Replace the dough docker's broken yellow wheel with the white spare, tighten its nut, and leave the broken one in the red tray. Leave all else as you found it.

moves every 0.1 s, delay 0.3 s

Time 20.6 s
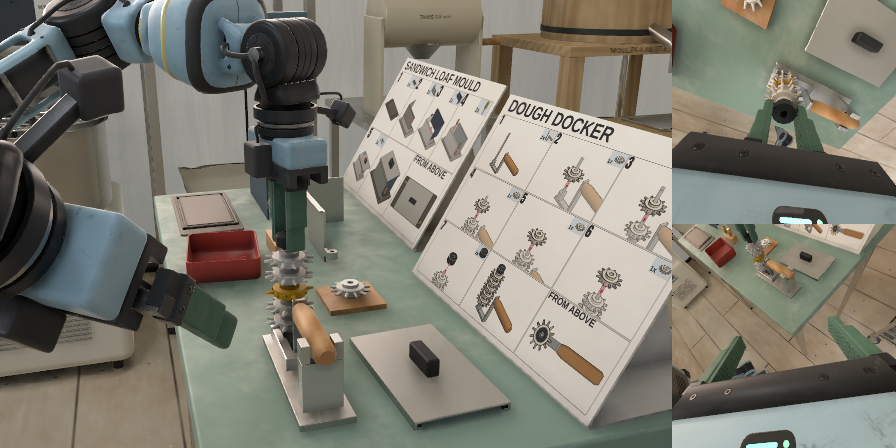C519 R468555355525566571593505463110e438575266 L486577445500600500565500424029e422518488

L500500500500444500500
L500500500500444500500e497490495
L500500500500449501500
L500500500500458501500
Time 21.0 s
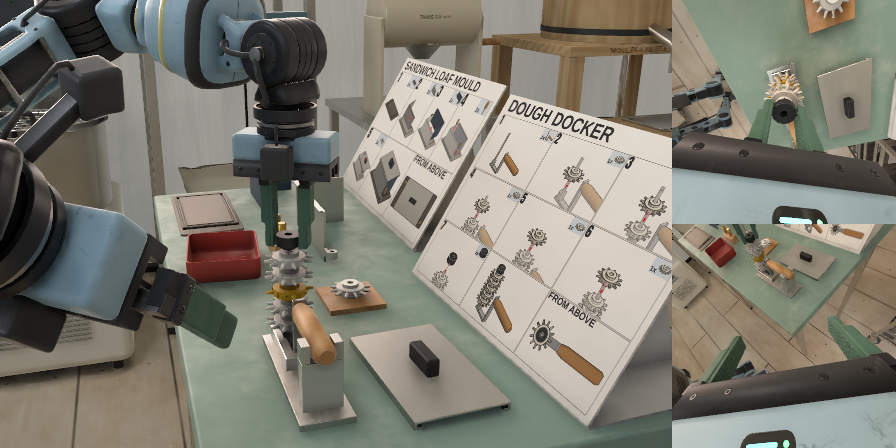C519 R468555355525566571593505463110e438575266 L486577445500600500599500486029e421515487

L500500500500469500500e499495497
L499500500500480500500
L500500500500490500515
L500500500500496500511
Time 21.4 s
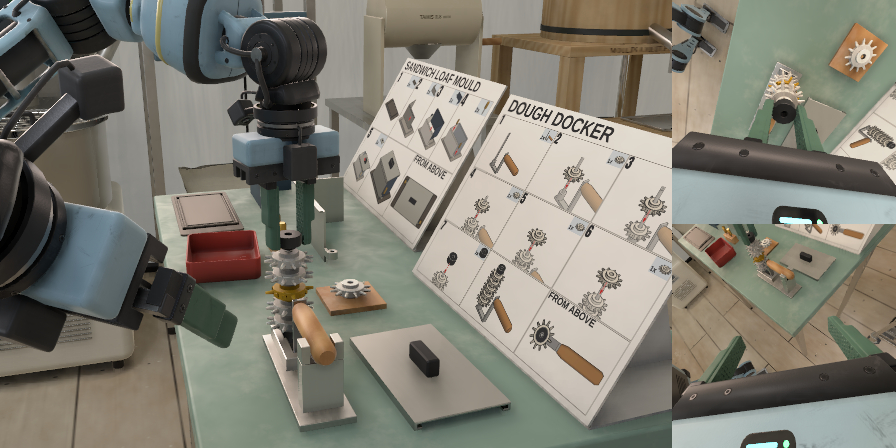C519 R468555355525566571593505463110e438575266 L486577445500600500585500553029e420511484

hold
hold
L500500500500513500500
L500500500500535500500
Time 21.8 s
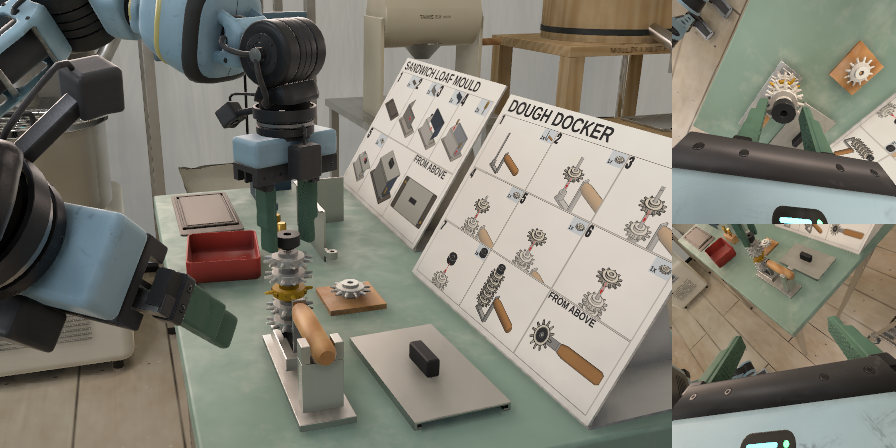C519 R467555355525566571593505463110e438575266 L486577445500600500576499564040e420510483

L500500500500550500500e503512507
L500500500500555500500
L500500500500555500500
L500500500500555500500e503511506
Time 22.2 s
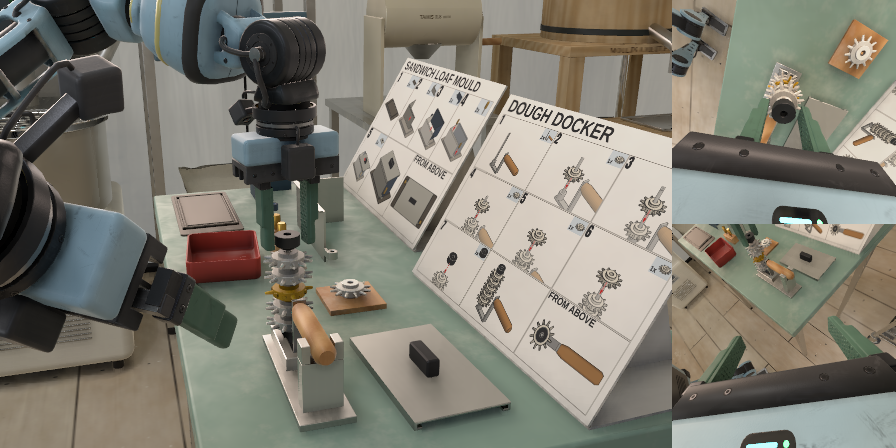C519 R467555355525566571593505463110e438575266 L486577445500600500597500526040e420513485

L500500500499556500500
L500501500499556500500
L500500500500556499500e502509505
L500500500500555500500
